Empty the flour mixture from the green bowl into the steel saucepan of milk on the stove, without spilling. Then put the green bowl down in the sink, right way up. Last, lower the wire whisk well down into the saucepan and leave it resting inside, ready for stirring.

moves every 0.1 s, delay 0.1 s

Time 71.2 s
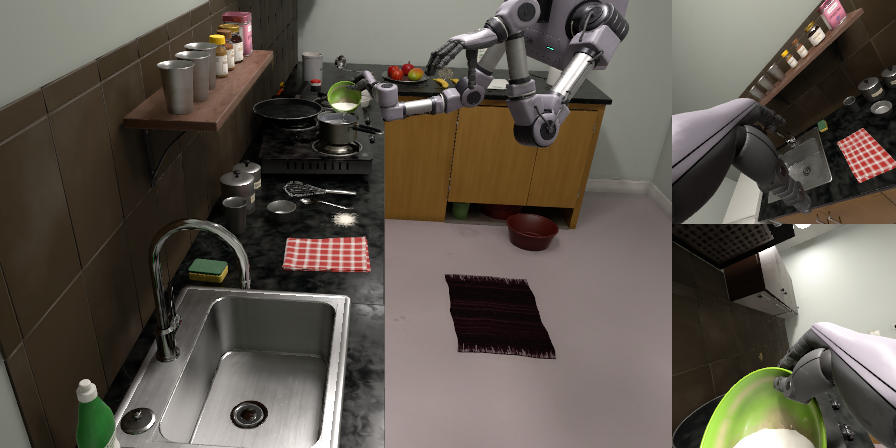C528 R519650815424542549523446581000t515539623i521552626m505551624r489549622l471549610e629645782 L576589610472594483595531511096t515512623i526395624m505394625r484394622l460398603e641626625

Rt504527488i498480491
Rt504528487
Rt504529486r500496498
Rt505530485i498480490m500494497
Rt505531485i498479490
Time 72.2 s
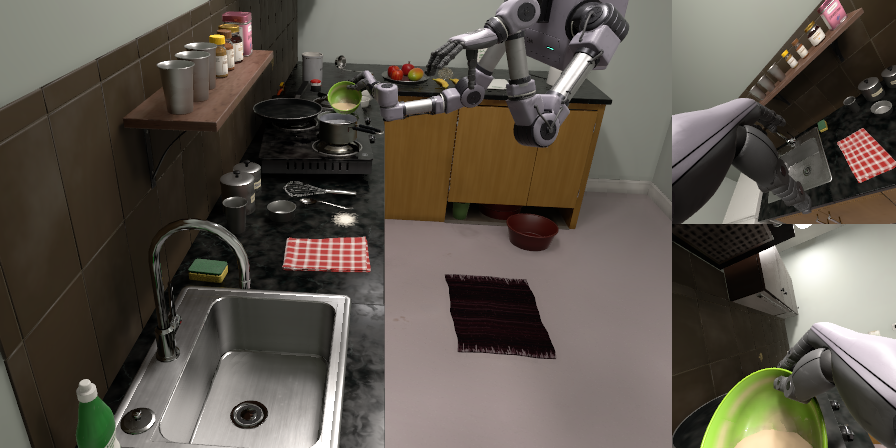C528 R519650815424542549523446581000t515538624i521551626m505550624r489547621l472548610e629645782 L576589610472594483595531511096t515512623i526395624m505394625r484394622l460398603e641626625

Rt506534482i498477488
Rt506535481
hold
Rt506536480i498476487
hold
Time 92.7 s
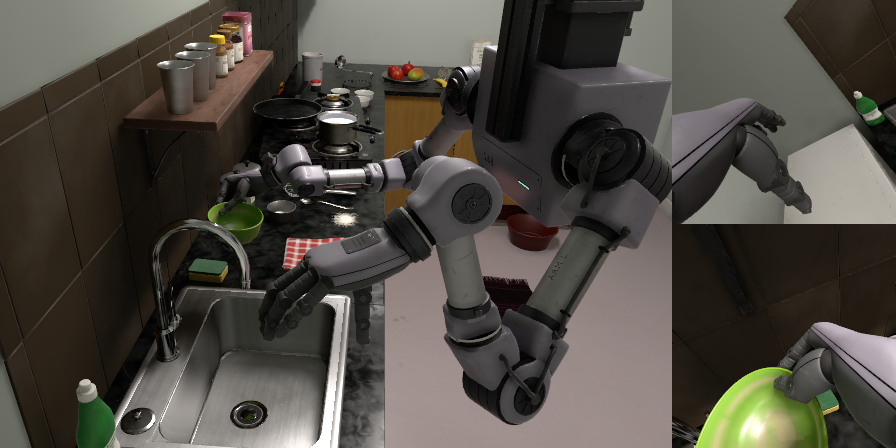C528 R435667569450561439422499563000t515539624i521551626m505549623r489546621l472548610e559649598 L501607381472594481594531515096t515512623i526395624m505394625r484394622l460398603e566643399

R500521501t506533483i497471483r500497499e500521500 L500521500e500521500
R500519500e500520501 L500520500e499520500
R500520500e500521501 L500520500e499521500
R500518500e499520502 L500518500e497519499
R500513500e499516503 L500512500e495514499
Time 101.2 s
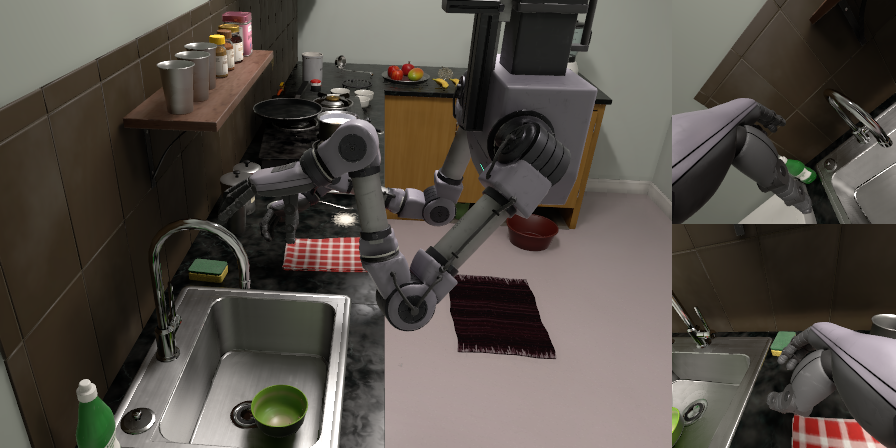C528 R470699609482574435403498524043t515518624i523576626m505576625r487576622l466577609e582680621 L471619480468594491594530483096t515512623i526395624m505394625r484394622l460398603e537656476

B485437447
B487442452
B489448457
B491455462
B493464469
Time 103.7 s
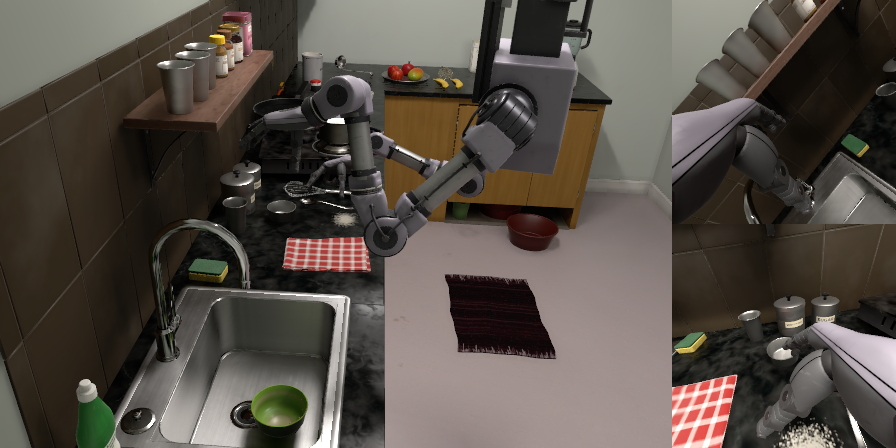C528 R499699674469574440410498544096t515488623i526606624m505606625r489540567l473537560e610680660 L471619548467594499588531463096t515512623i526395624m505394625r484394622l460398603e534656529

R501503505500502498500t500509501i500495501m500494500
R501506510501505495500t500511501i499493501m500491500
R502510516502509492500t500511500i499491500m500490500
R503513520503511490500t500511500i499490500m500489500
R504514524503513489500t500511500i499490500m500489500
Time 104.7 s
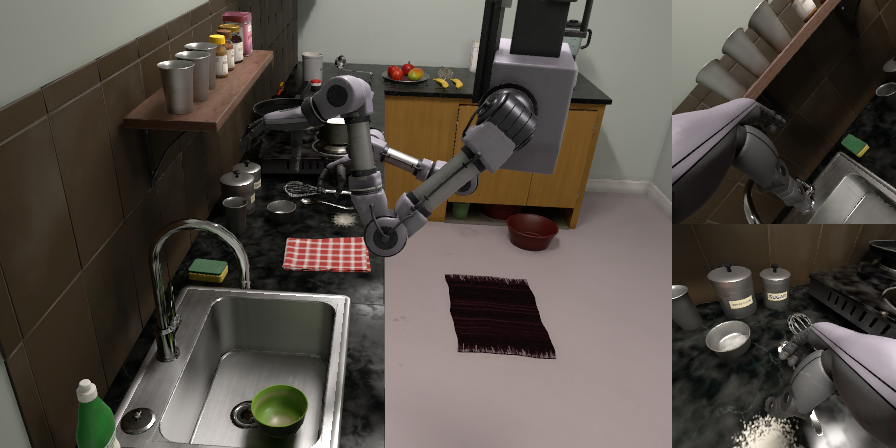C528 R502709694473587459435515575056t515512624i524583625m505583625r489540566l473537559e604678661 L471619548467594499588531463096t515512623i526395624m505394625r484394622l460398603e534656529

R507506525505515492500t501500500i500498500m500498500r500500501l500501500
R508504524506516492500t500496500r500500501
R508502524507516492500m500502501l500500501
R508501523507516493500
R509499523507515494500
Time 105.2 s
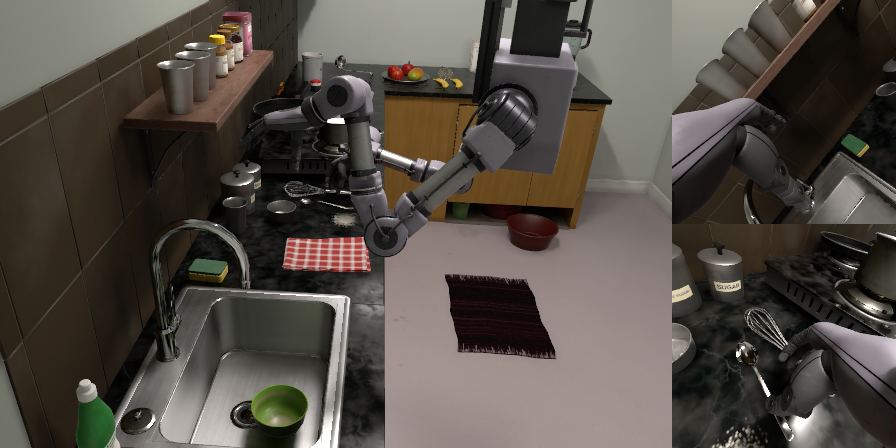C528 R506711708476594476461513591054t515512624i524581625m505581625r489540566l473538559e600677662 L471619548467594499588531463096t515512623i526395624m505394625r484394622l460398603e534656529

R509497522508515495500
R508496521508515496500
R507495519508514497500
R506496514506511497500
R505497510505508498500
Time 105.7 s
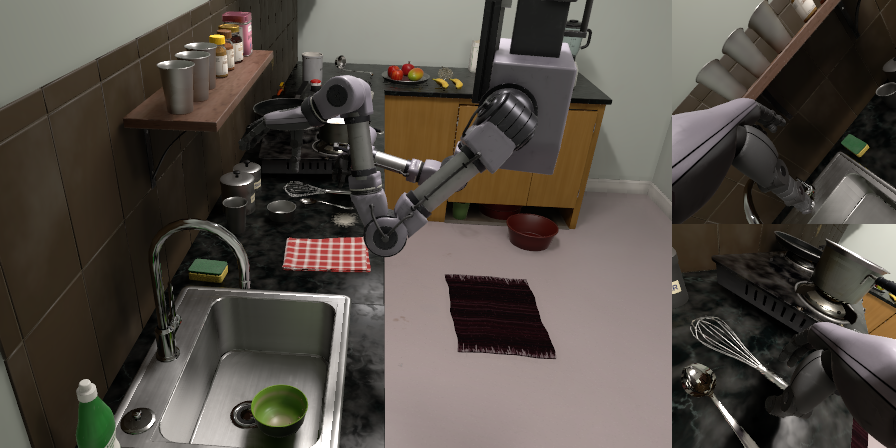C528 R510709719478598495486502599054t515512624i524581625m505581626r489540566l473538559e597676662 L471619548467594499588531463096t515512623i526395624m505394625r484394622l460398603e534656529

R502498505503504499500
hold
R500500500
hold
R500501500500501500500t500503500i500498500m500498500
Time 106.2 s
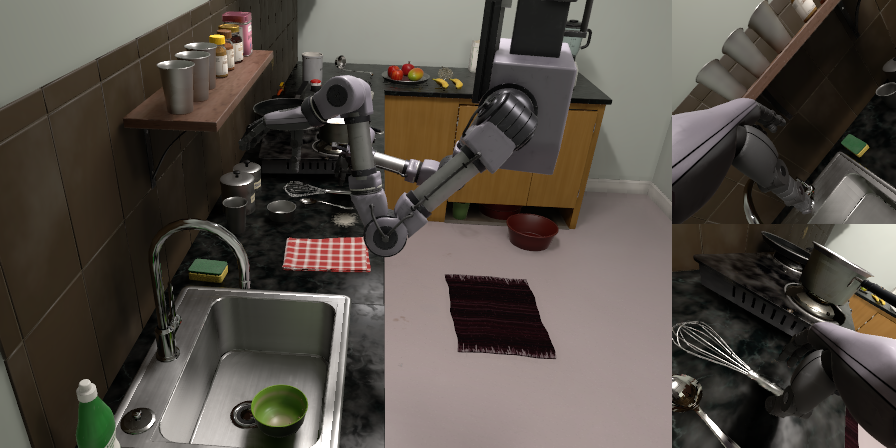C528 R511709721479598498490500599054t515512624i524581625m505581626r489540566l473538559e596676662 L471619548467594499588531463096t515512623i526395624m505394625r484394622l460398603e534656529

R500504501500502500500t500506500i500495500m500495500
R499508502499504500500m500495500
R499514503499505500500t500505500i500495500m500495500
R499518504500505500500t500504500i500495500m500495500
R500520502t500504500i500495500m500495500
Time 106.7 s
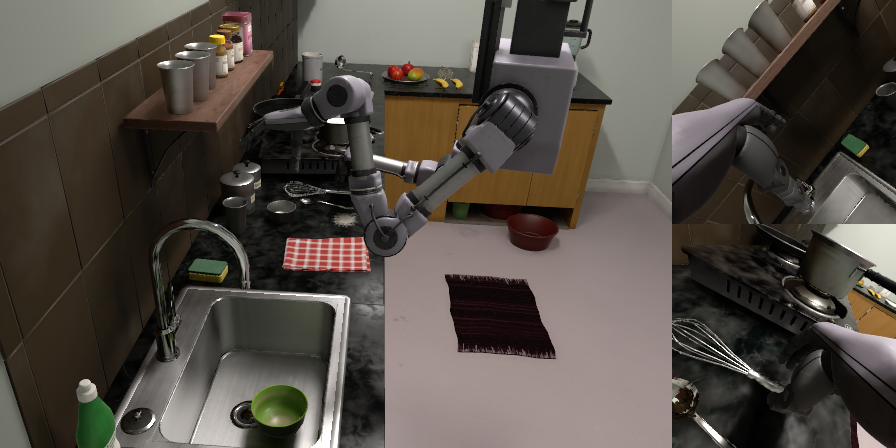C528 R510714722479598499497500600040t515519624i523574625m505574626r489540566l473538559e595675662 L471619548467594499588531463096t515512623i526395624m505394625r484394622l460398603e534656529

R500519501500502500500t500504500i500495500m500494500
R500516500t500504500i500495500m500494500
R500511500t500504500i500495500m500494500
R500506500t500504500i500495500m500494500
Rt500504500i500495500m500494500
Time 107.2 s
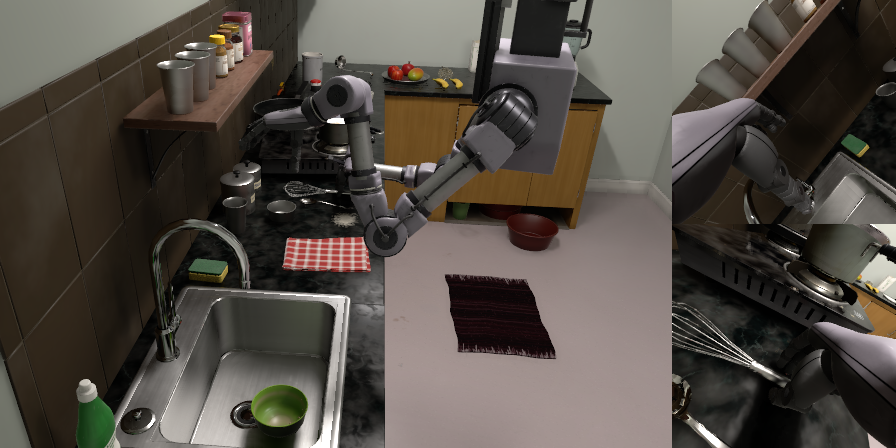C528 R510721722479598499499500600026t515525624i522567625m505565626r489540566l473538559e594675662 L471619548467594499588531463096t515512623i526395624m505394625r484394622l460398603e534656529

Rt500504500i500495500m500494500
Rt500504500i500495500m500494500
Rt500505500i500495500m500494500
Rt500505500i500495500m500494500
Rt499500500i500495500m500499499
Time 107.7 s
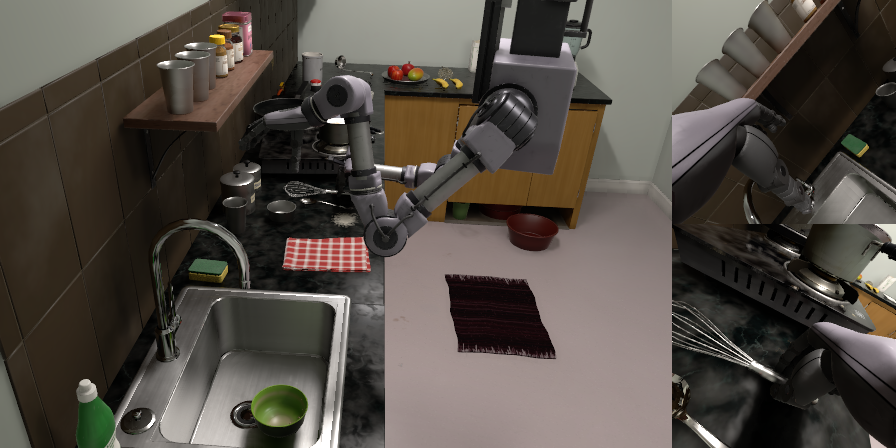C528 R510721722479598499499500600015t515529625i522560625m505559626r489540566l473538559e594675662 L471619548467594499588531463096t515512623i526395624m505394625r484394622l460398603e534656529

Rt500499500
Rt501515496i500494498m500491496r500500499l500500499
Rt503529490i499490495m500486494r500500497l500500497
Rt504537484i499485493m500482492
Rm500483491r500500497
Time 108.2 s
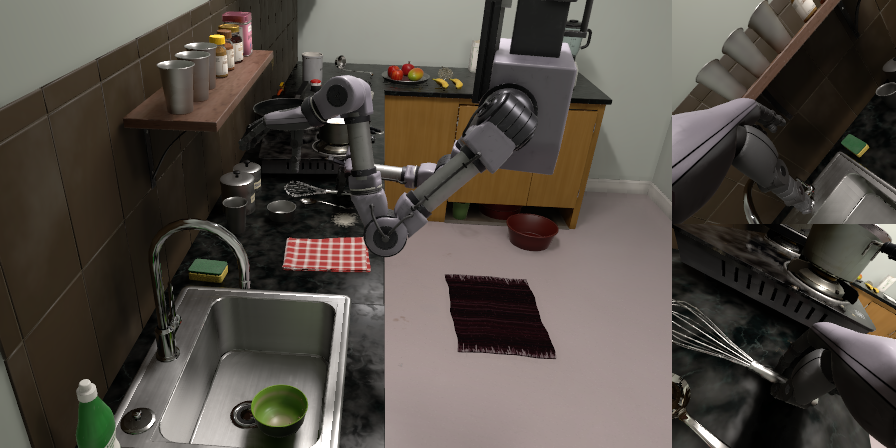C528 R510722722479598499499500600011t515531624i521558625m505557626r489540564l473538557e594675662 L471619548467594499588531463096t515512623i526395624m505394625r484394622l460398603e534656529

Rt504534485i499483493m500482491r500500497l500500498
Rm500482490r500500497l500500498
R500499500r500500497l500500498
R500493500r500501497l500501498
R500484500
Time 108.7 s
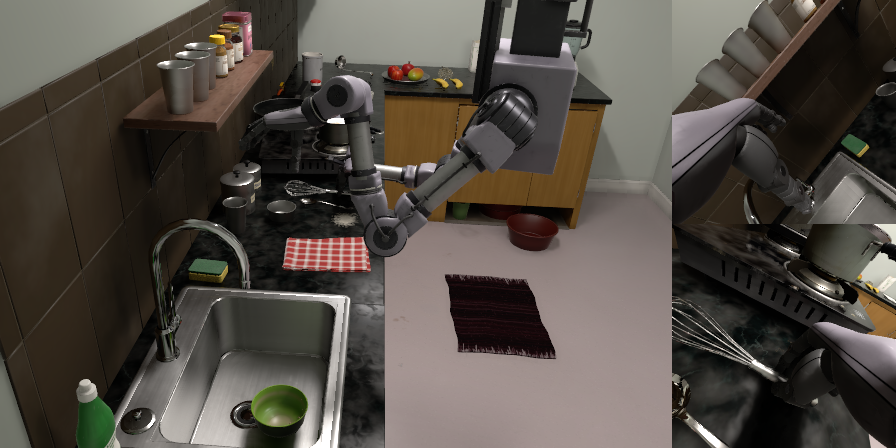C528 R510720722479598499499500600011t515532624i521558625m505557626r489540559l473538554e595675662 L471619548467594499588530463096t515512623i526395624m505394625r484394622l460398603e534656529

R499475501500499500500r500501498l500501498
R500467502500499499500
R501461505501498497500r500501498l500501498
R501455508501496495500
R501452511500495493500
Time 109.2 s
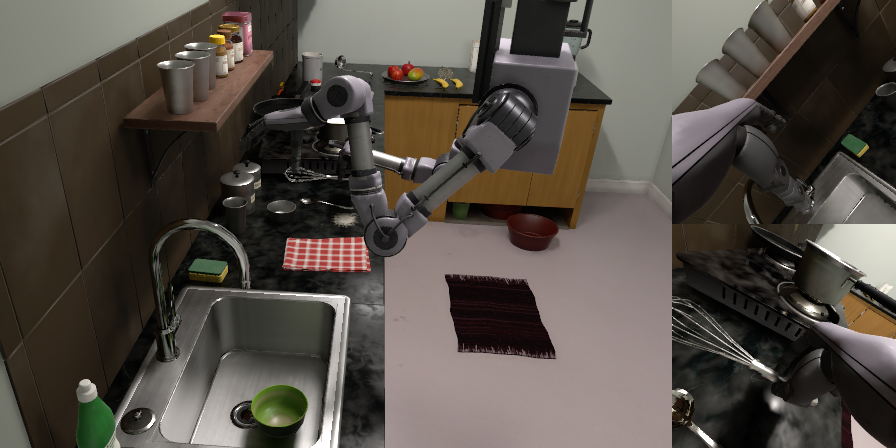C528 R511705723482598500496500600011t515532624i521558625m505557626r488542557l472539552e593675663 L471619548467594499588531463096t515512623i526395624m505394625r484394622l460398603e534656529

R502450514500495492500
R503450515501494491500
R504449517501494490500
R504452518501494490500
R504452521501494491500
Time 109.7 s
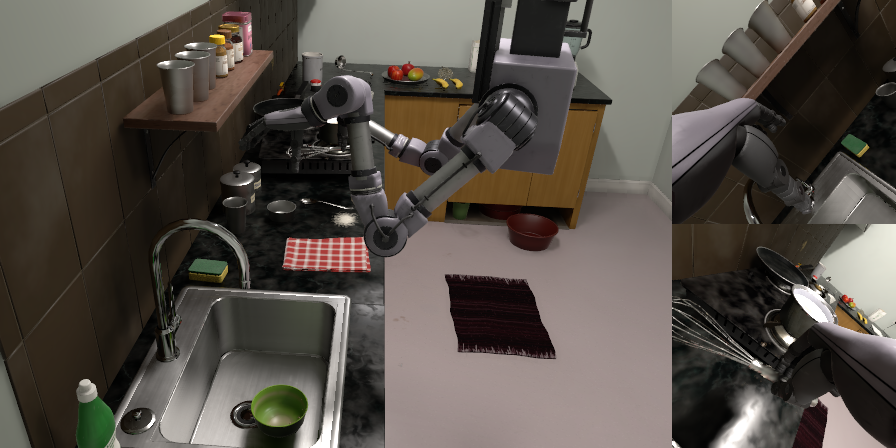C528 R513676732499600500485500599011t515532624i521558625m505557626r488542556l472540551e582666675 L471619548467594499588531463096t515512623i526395624m505394625r484394622l460398603e534656529

R506456526501493491500
R508460531502493490500
R509463535503494490500
R509465536503494491500
R510466537503493491500
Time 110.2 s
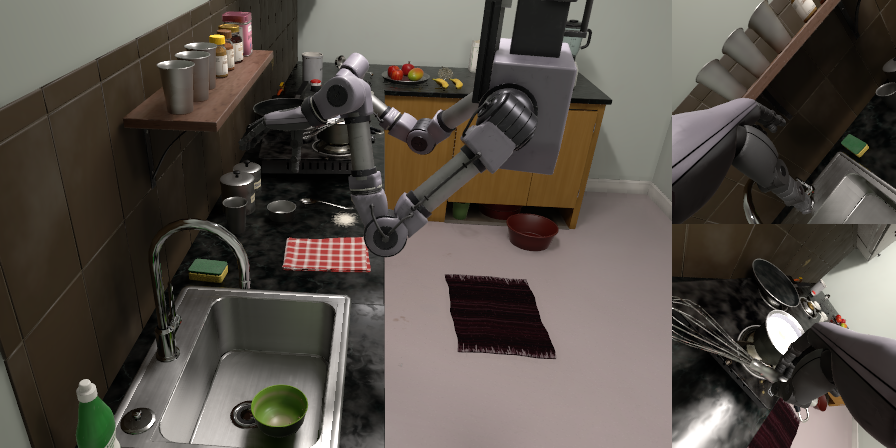C528 R517655749516599505473499596011t515532624i521558625m505557626r488542556l472540551e575653690 L471619548467594499588531463096t515512623i526395624m505394625r484394622l460398603e534656529

R511465539503493491500
R511466539503493491500
R510468539503493491500
R511473540504493490500
R512478544505493490500
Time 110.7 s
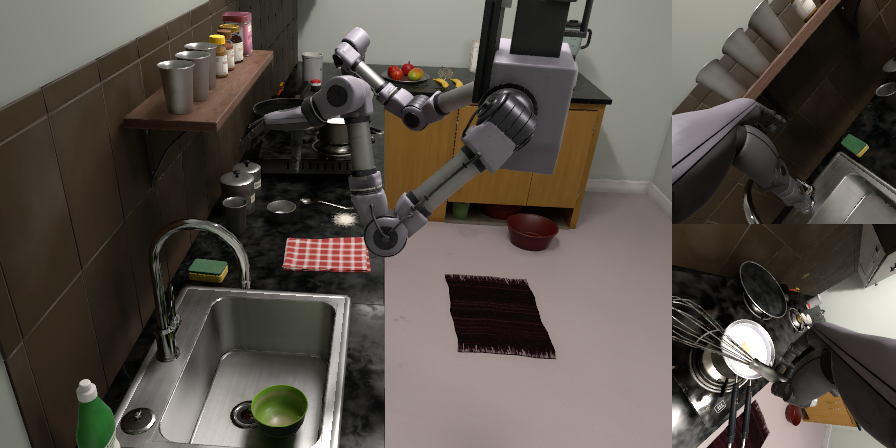C528 R523638770532594514460500592011t515532624i521558625m505557626r488542556l472540551e571637702 L471619548467594499588531463096t515512623i526395624m505394625r484394622l460398603e534656529

R513485546505493490500
R514489547505493490500
R513492546506493490500
R512493543506493491500
R510495535505494493500
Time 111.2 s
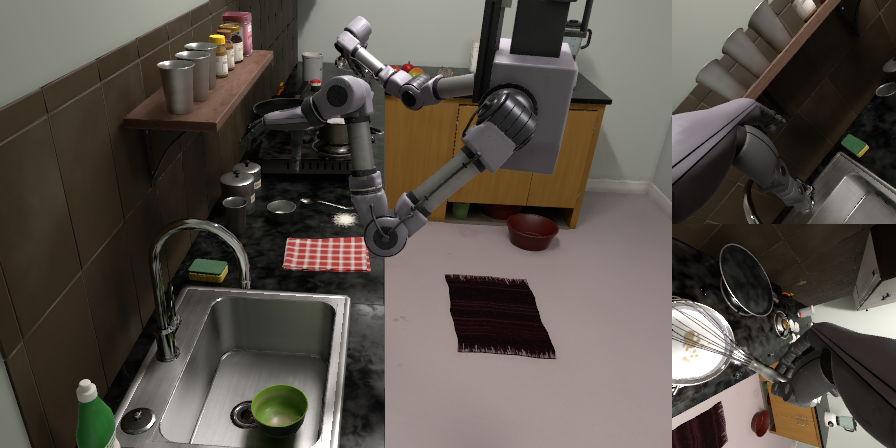C528 R530632795545585526449501586011t515532624i521558625m505557626r488542556l472540551e570624709 L471619548467594499588531463096t515512623i526395624m505394625r484394622l460398603e534656529

R507496526503496495500
R503499514502498498500
hold
R499501499501499500500
R499500499
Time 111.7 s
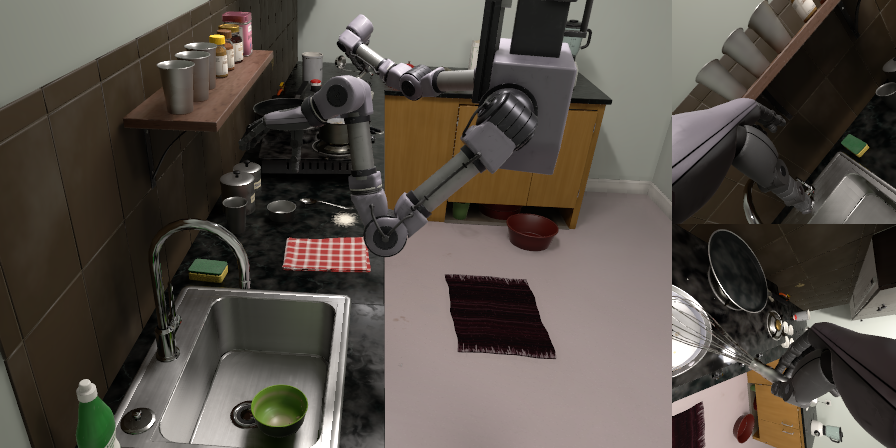C528 R531631802548582531446500584011t515532624i521558625m505557626r488542556l472540551e570620711 L471619548467594499588530463096t515512623i526395624m505394625r484394622l460398603e534656529

hold
R500501500
R499506500
R498514499
R497522498500501501500
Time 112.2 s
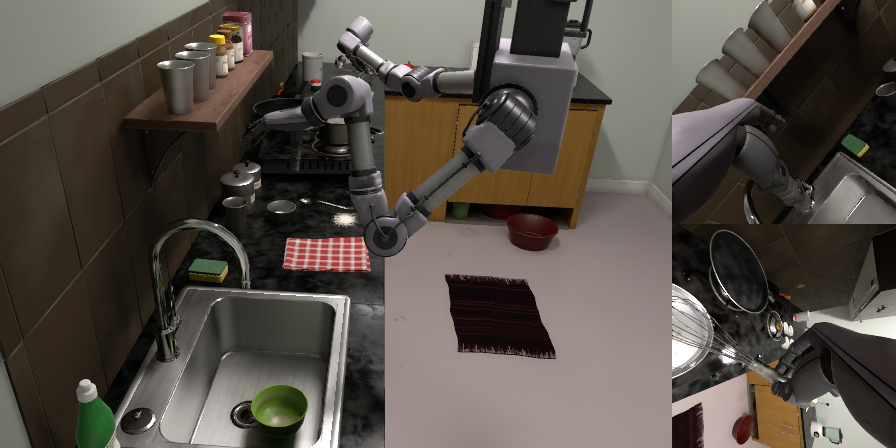C528 R531634802548582531445500584011t515532624i521558625m505557626r488542556l472540551e571621711 L471619548467594499588531463096t515512623i526395624m505394625r484394622l460398603e534656529

R497528498
R496531498499500501500
R496532498499500501500
R497530499499500502500
R499527499499500503500
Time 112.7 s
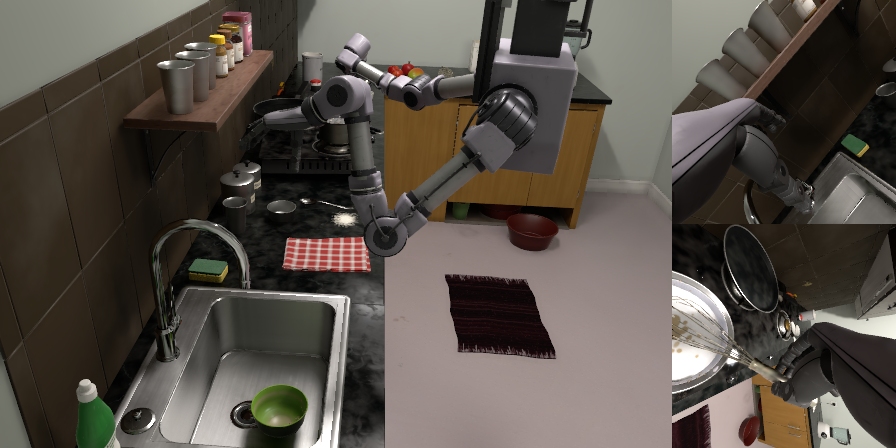C528 R529649801547583530446500584011t515532624i521558625m505557626r488542556l472540551e572628709 L471619548467594499588530463096t515512623i526395624m505394625r484394622l460398603e534656529

R501522500498500504500
R502518501497500505500
R503516503497500506500
R503515503496500506500
R504514502496500506500
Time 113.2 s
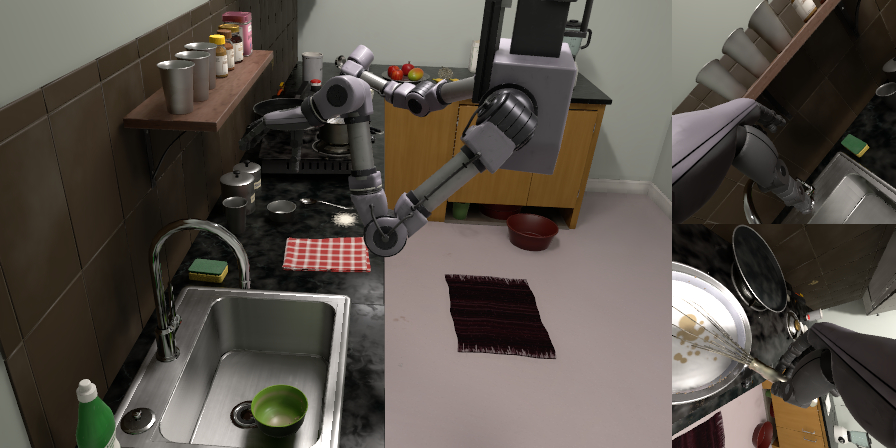C528 R530660802539589525446500584011t515532624i521558625m505557626r488542556l472540551e577632710 L471619548467594499588530463096t515512623i526395624m505394625r484394622l460398603e534656529

R503513502497500506500
R503511502498500504500i499482492m500483491r500501500
R502508501498500503500
hold
hold
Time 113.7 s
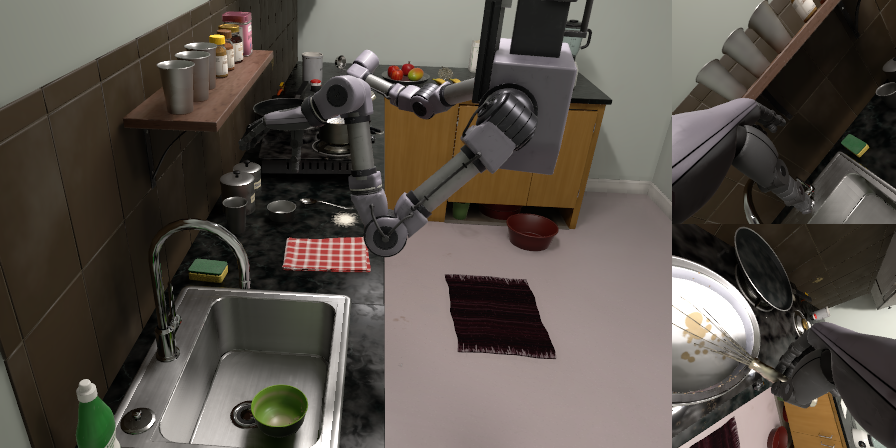C528 R531665802533592521446500584011t515532624i521558625m505557626r488543556l472540551e580634711 L471619548467594499588531463096t515512623i526395624m505394625r484394622l460398603e534656529

R500501500
hold
hold
hold
hold
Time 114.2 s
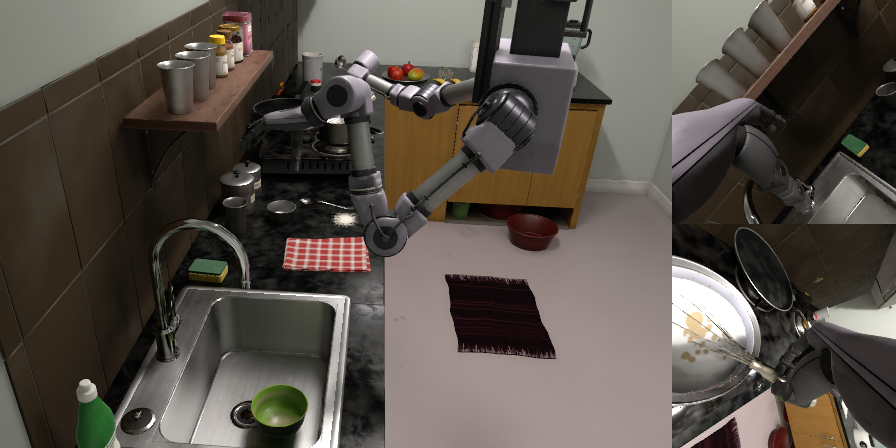C528 R531665802533592521446500584011t515532624i521558625m505557626r488543556l472540551e580634711 L471619548467594499588531463096t515512623i526395624m505394625r484394622l460398603e534656529

hold
hold
hold
hold
hold
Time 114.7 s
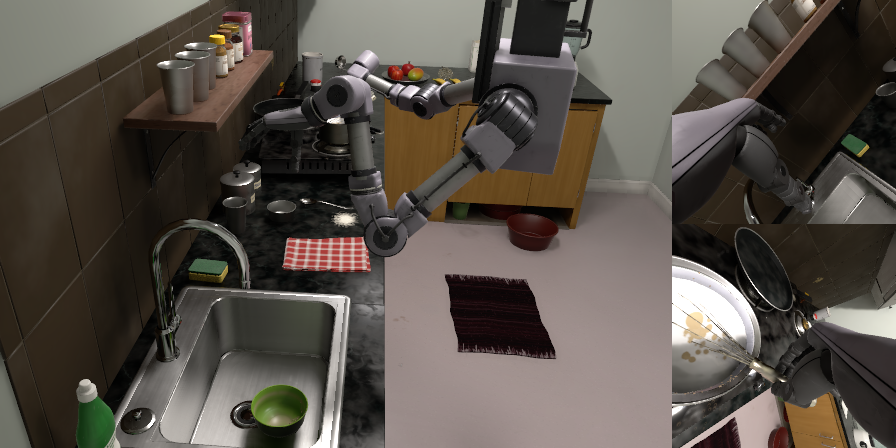C528 R531665802533592521446500584011t515532624i521558625m505557626r488543556l472540551e580634711 L471619548467594499588531463096t515512623i526395624m505394625r484394622l460398603e534656529

hold
hold
hold
hold
hold
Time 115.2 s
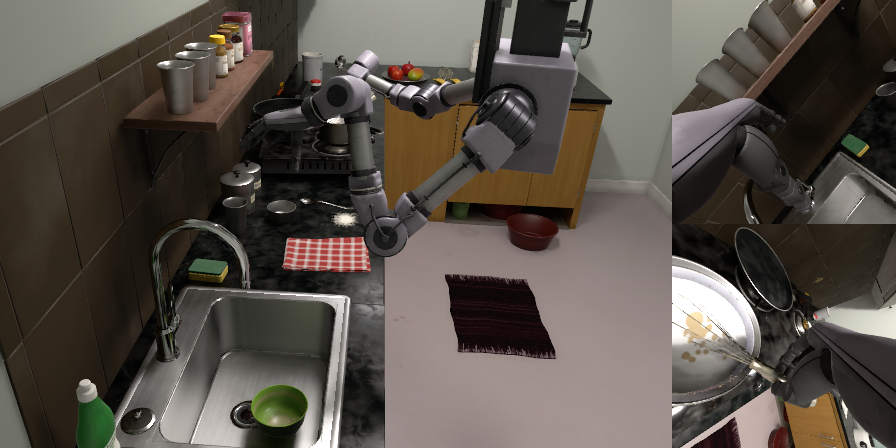C528 R531665802533592521446500584011t515532624i521558625m505557626r488543556l472540551e580634711 L471619548467594499588531463096t515512623i526395624m505394625r484394622l460398603e534656529

hold
hold
hold
hold
hold
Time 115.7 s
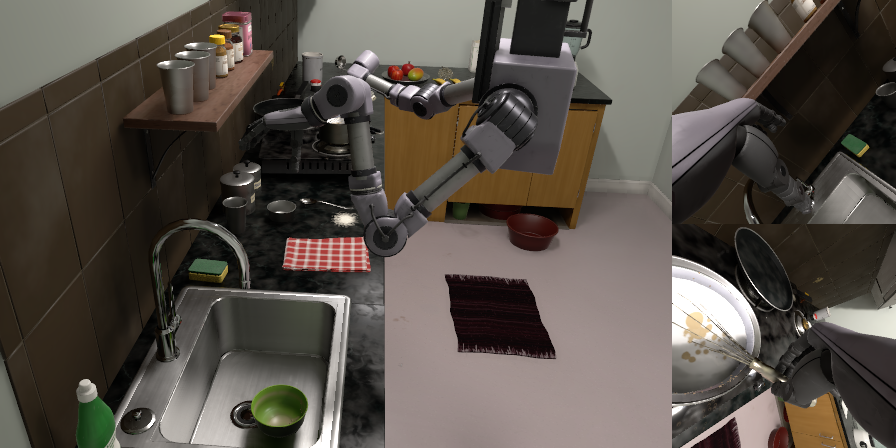C528 R531665802533592521446500584011t515532624i521558625m505557626r488543556l472540551e580634711 L471619548467594499588531463096t515512623i526395624m505394625r484394622l460398603e534656529

hold
hold
Rt502521493i499489496m500489496
Rt500504499i500498499m500498499
Rt500499500i500501500m500500499
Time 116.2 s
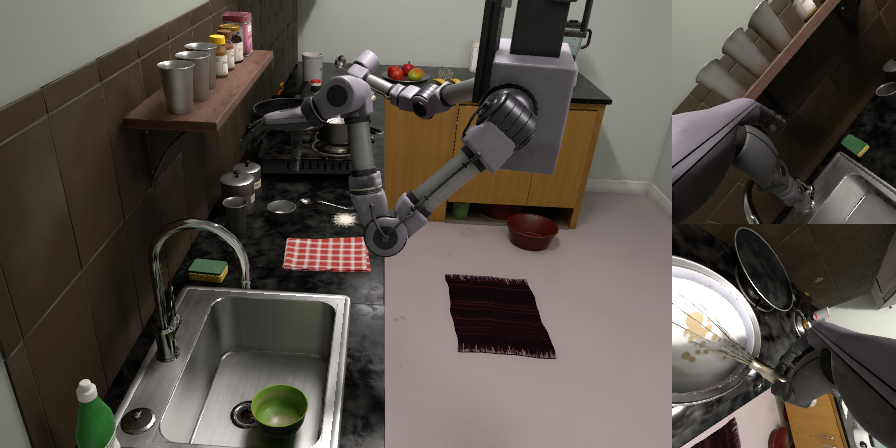C528 R531665802533592521446500584012t515531625i521558625m505558627r488543556l472540551e580634711 L471619548467594499588531463096t515512623i526395624m505394625r484394622l460398603e534656529

Rm500501499
Rt500500499i500501500
Ri500501500m500501500
Rt500497500i500504500m500504500
Rt500494500i501507500m500510499r500498504l500499503
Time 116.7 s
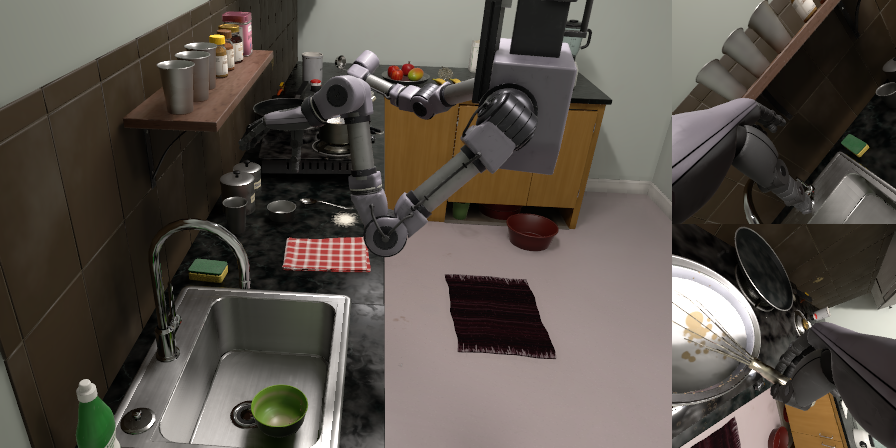C528 R531665802533592521446500584017t515529624i522561625m505560626r488543556l472540551e580634711 L471619548467594499588531463096t515512623i526395624m505394625r484394622l460398603e534656529

Rt500491500i501510500m500511499r500497506l500499504
Rt500491500i501511500m500511500r500498507l500499505
Rt500493500i501510500m500508500r500499505l500499505
Rm500505500r500500504
Rt500499500
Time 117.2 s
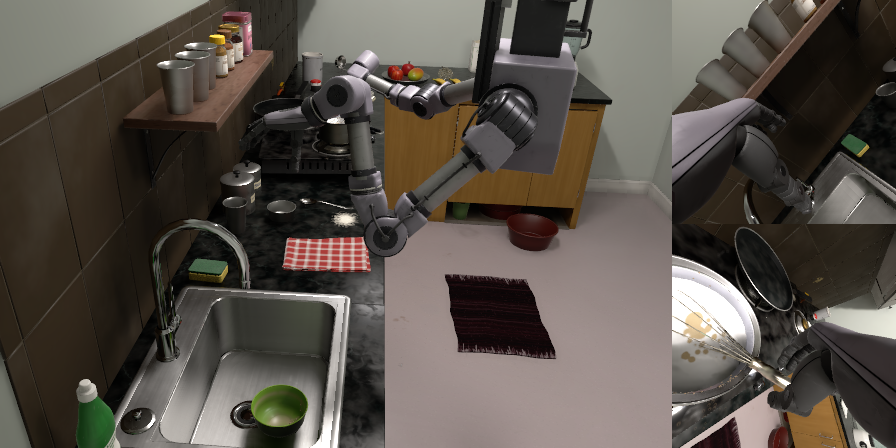C528 R531665802533592521446500584043t515517624i523576625m505575625r489540565l473538558e580634711 L471619548467594499588531463096t515512623i526395624m505394625r484394622l460398603e534656529

Rl500500501
R500499500
R500498500
R498496499
R496491497
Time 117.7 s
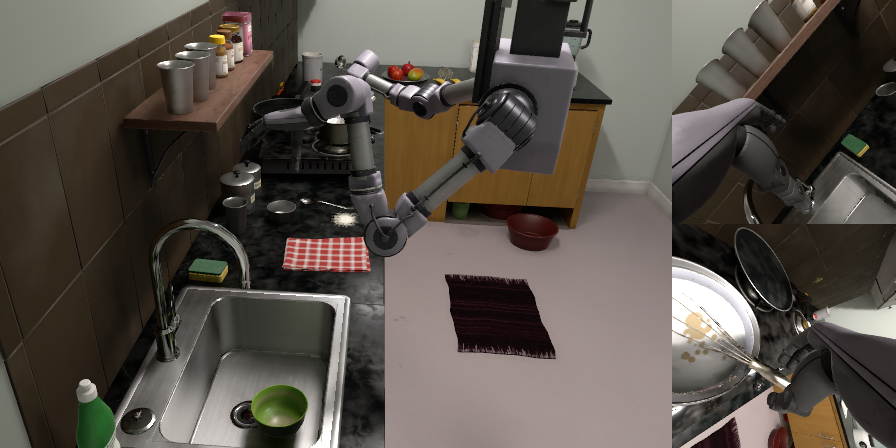C528 R531664802533592521446500584044t515517624i523577625m505576625r489540566l473538559e580634711 L471619548467594499588531463096t515512623i526395624m505394625r484394622l460398603e534656529

R493485496
R493480496
R495475497
R502469501
R508464505
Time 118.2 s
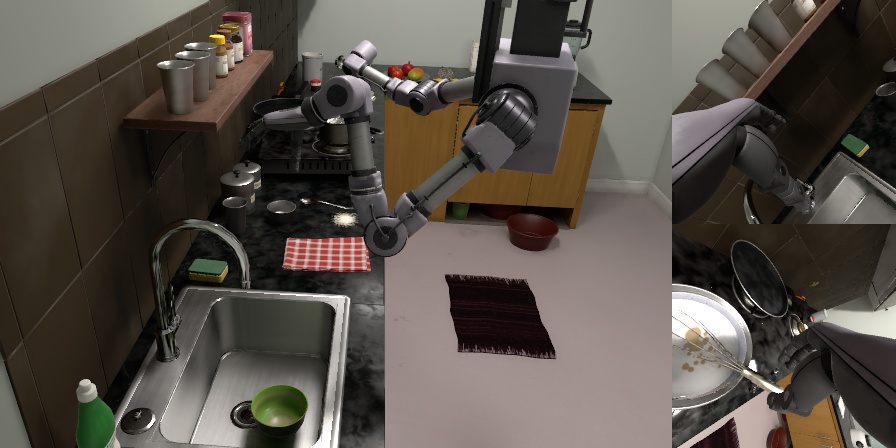C528 R528655800533592521446500584044t515517624i523577625m505576625r489540566l473538559e577631711 L471619548467594499588531463096t515512623i526395624m505394625r484394622l460398603e534656529

R513462508
R514465508
R512473507499500500500
R508482505
R504491503
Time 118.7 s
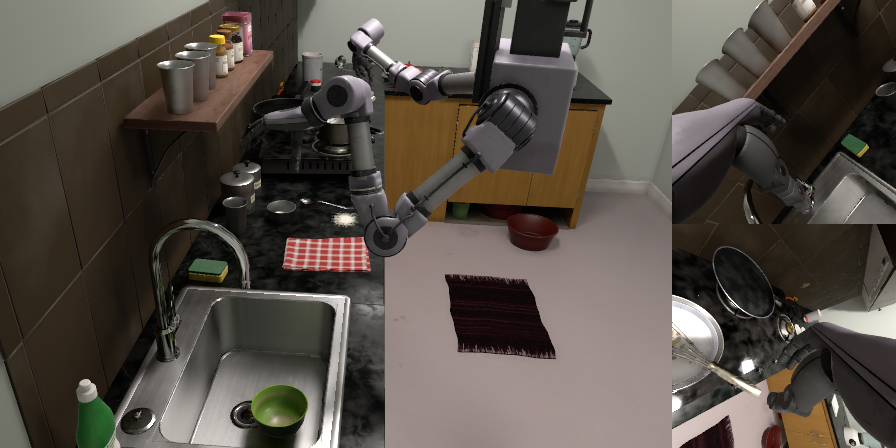C528 R534637804533592520446500584044t515517624i523577625m505576625r489540566l473538559e578622716 L471619548467594499588531463096t515512623i526395624m505394625r484394622l460398603e534656529

hold
hold
hold
hold
hold
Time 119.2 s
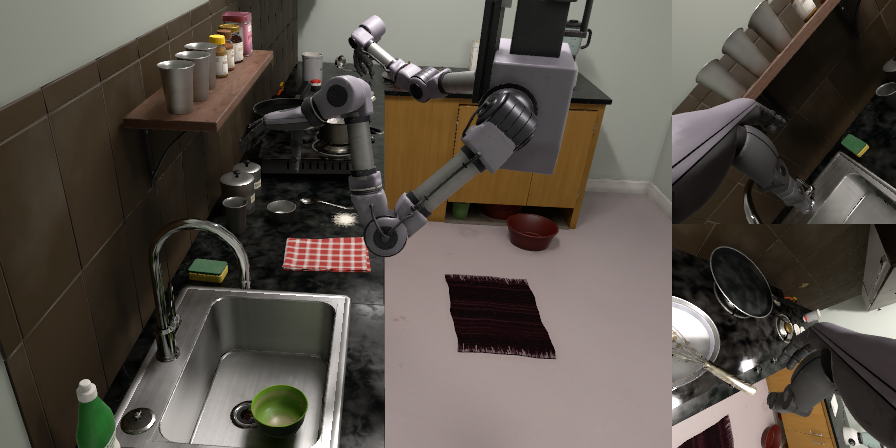C528 R535636805533592520446500584044t515517624i523577625m505576625r489540566l473538559e578622716 L471619548467594499588531463096t515512623i526395624m505394625r484394622l460398603e534656529

R499501499
hold
hold
hold
hold
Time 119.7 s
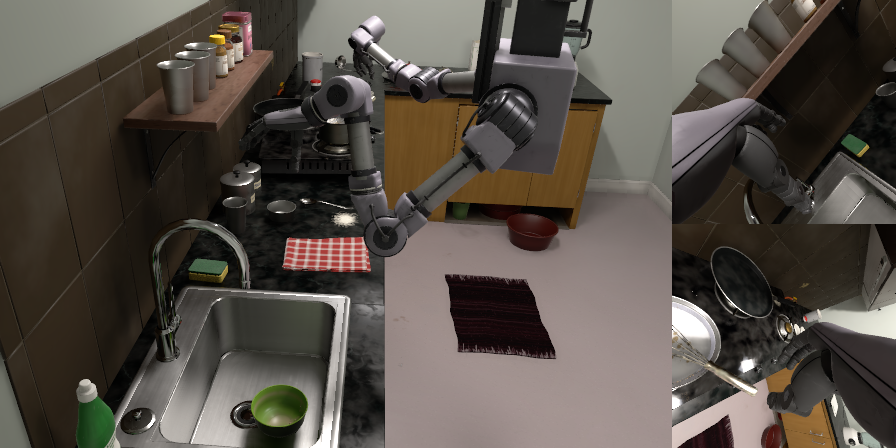C528 R534637804533592520446501584044t515517624i523577625m505576625r489540566l473538559e578622716 L471619548467594499588531463096t515512623i526395624m505394625r484394622l460398603e534656529

hold
hold
hold
hold
hold
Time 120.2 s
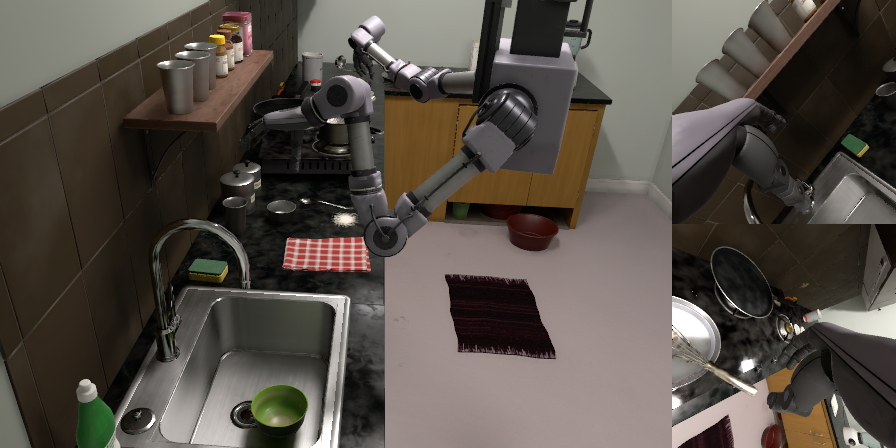C528 R534637804533592520446501584044t515517624i523577625m505576625r489540566l473538559e578622716 L471619548467594499588531463096t515512623i526395624m505394625r484394622l460398603e534656529

hold
hold
hold
hold
hold
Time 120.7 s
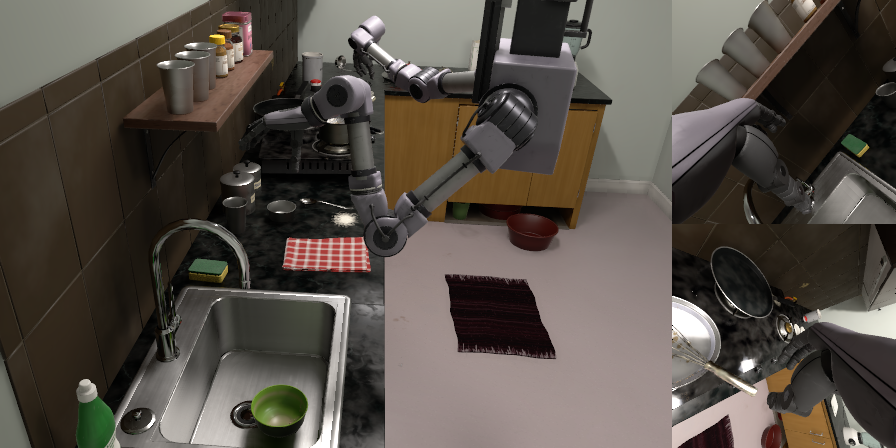C528 R534637804533592520446501584044t515517624i523577625m505576625r489540566l473538559e578622716 L471619548467594499588531463096t515512623i526395624m505394625r484394622l460398603e534656529

hold
hold
hold
hold
hold
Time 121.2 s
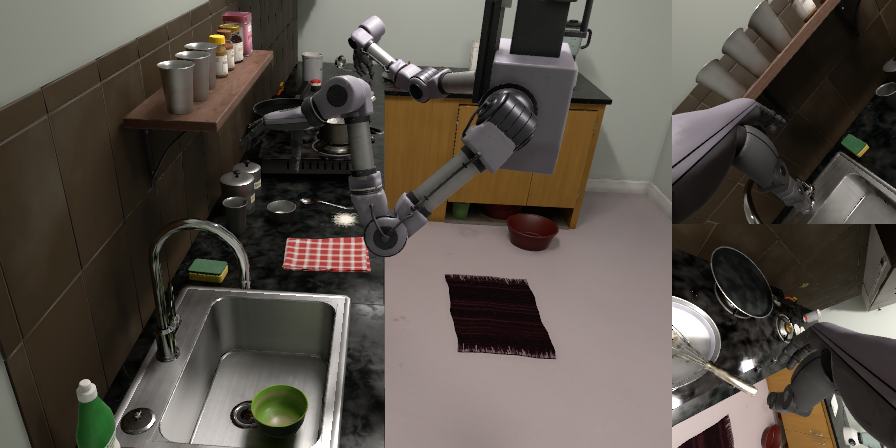C528 R534637804533592520446501584044t515517624i523577625m505576625r489540566l473538559e578622716 L471619548467594499588531463096t515512623i526395624m505394625r484394622l460398603e534656529

hold
hold
hold
hold
hold
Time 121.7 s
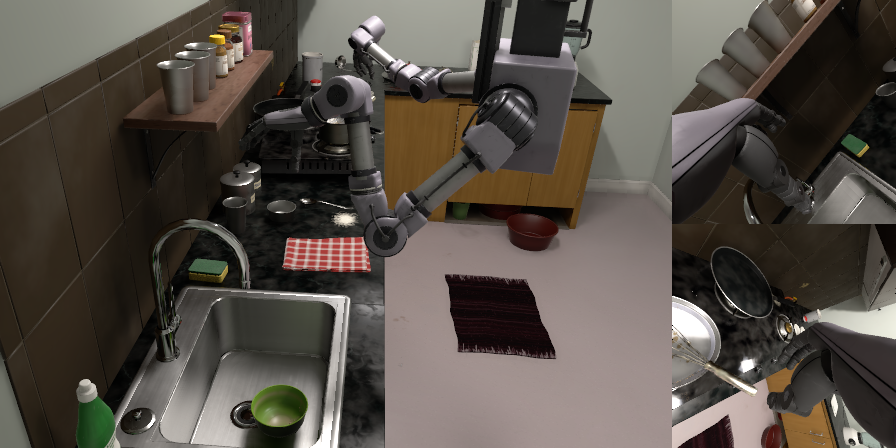C528 R534637804533592520446501584044t515517624i523577625m505576625r489540566l473538559e578622716 L471619548467594499588531463096t515512623i526395624m505394625r484394622l460398603e534656529

hold
hold
hold
hold
hold
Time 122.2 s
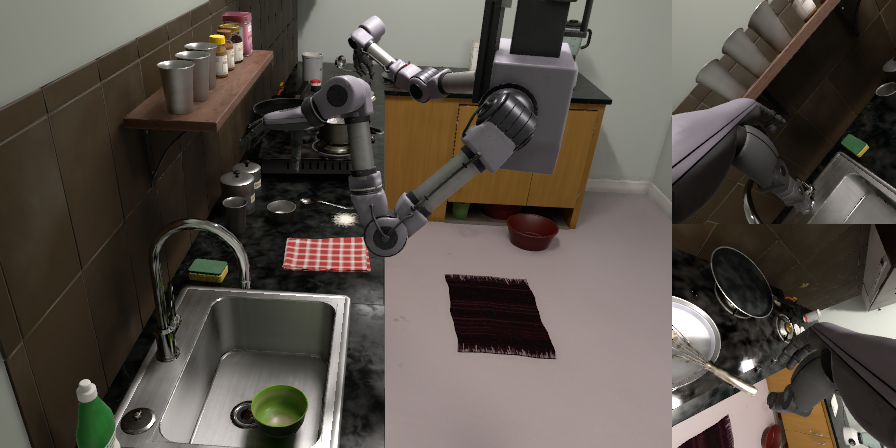C528 R534637804533592520446501584044t515517624i523577625m505576625r489540566l473538559e578622716 L471619548467594499588531463096t515512623i526395624m505394625r484394622l460398603e534656529

hold
hold
hold
hold
hold
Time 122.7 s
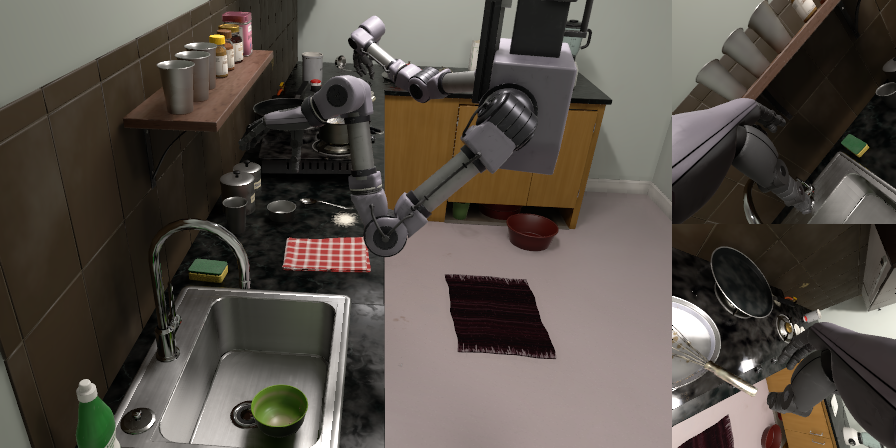C528 R534637804533592520446501584044t515517624i523577625m505576625r489540566l473538559e578622716 L471619548467594499588531463096t515512623i526395624m505394625r484394622l460398603e534656529

hold
hold
hold
hold
hold
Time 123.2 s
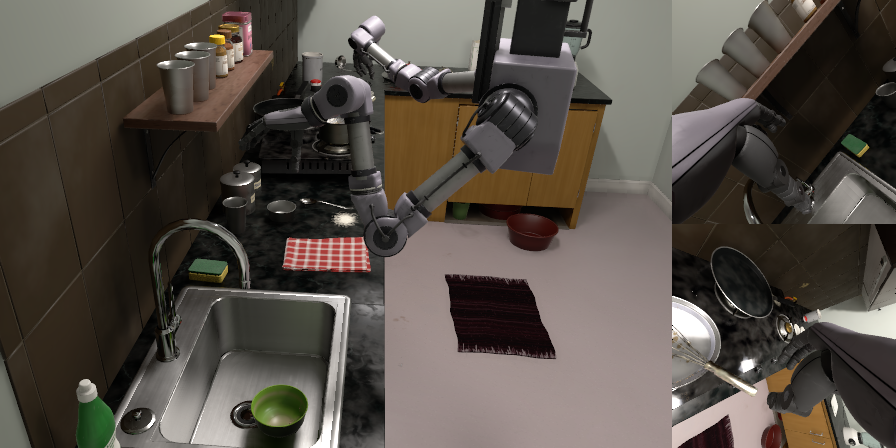C528 R534637804533592520446501584044t515517624i523577625m505576625r489540566l473538559e578622716 L471619548467594499588531463096t515512623i526395624m505394625r484394622l460398603e534656529

hold
hold
hold
hold
hold
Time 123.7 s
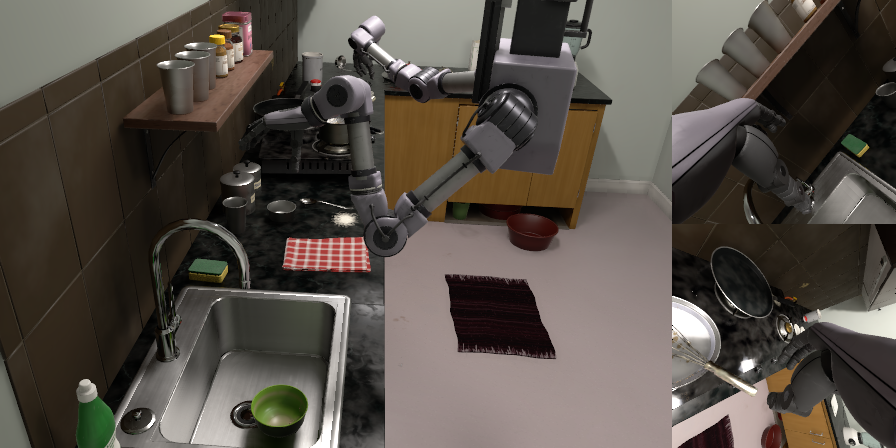C528 R534637804533592520446501584044t515517624i523577625m505576625r489540566l473538559e578622716 L471619548467594499588531463096t515512623i526395624m505394625r484394622l460398603e534656529

hold
hold
hold
hold
hold
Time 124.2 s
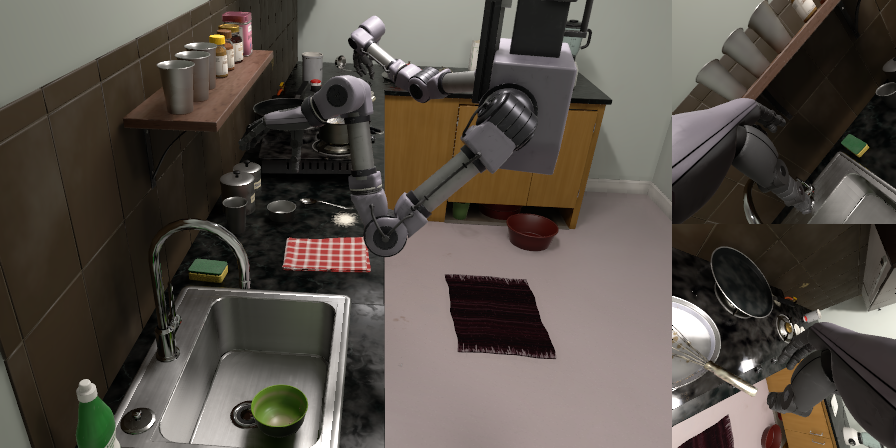C528 R534637804533592520446501584044t515517624i523577625m505576625r489540566l473538559e578622716 L471619548467594499588531463096t515512623i526395624m505394625r484394622l460398603e534656529

hold
hold
hold
hold
hold
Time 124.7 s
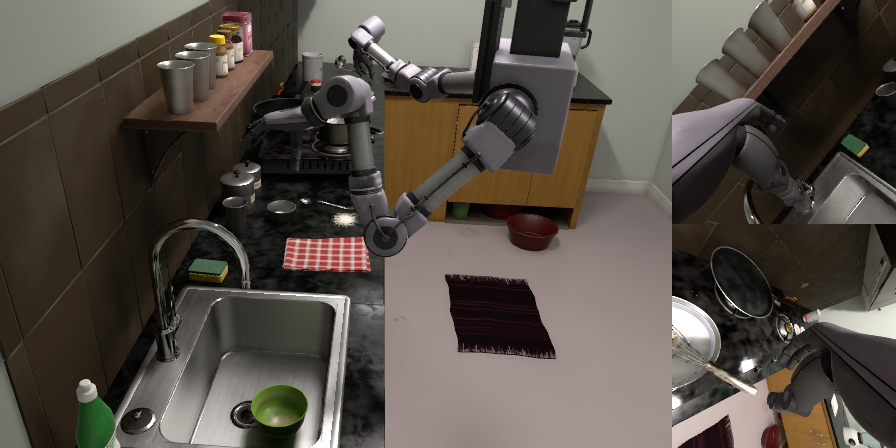C528 R534637804533592520446501584044t515517624i523577625m505576625r489540566l473538559e578622716 L471619548467594499588531463096t515512623i526395624m505394625r484394622l460398603e534656529

hold
hold
hold
hold
hold
